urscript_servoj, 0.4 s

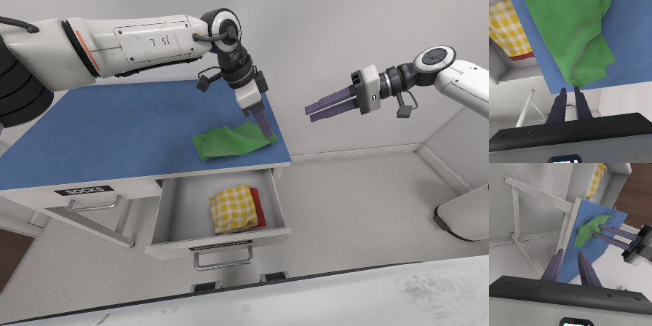R joints 74 66 -71 81 130 -66 4, 558 -270 836, 28 75 -60, -14 65 75, 37. L joints 101 5 -98 68 -64 65 149, 513 -120 825, 0 -43 -90, 100 1 0, 20. Torso joints 185. Base. Head -7 52. Camera 145 -9 1147, 62 -7 -78, -12 -99 0
servoj([1.2894, 1.1479, -1.2327, 1.4105, 2.2622, -1.1488, 0.0717]) # right
rq_move(182) # right
servoj([1.7676, 0.0817, -1.7162, 1.1848, -1.1172, 1.1378, 2.6074]) # left
rq_move(216) # left
set_torso([0.185])
set_base([0.000, 0.000, 0.0000])
set_head([-0.1207, 0.9015])

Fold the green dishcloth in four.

servoj([1.3276, 1.0342, -1.2136, 1.2859, 2.2209, -1.2863, -0.1160]) # right
rq_move(176) # right
servoj([1.7744, 0.1555, -1.7110, 1.2306, -1.1115, 1.1447, 2.5939]) # left
rq_move(209) # left
set_base([0.000, 0.000, -0.0003])
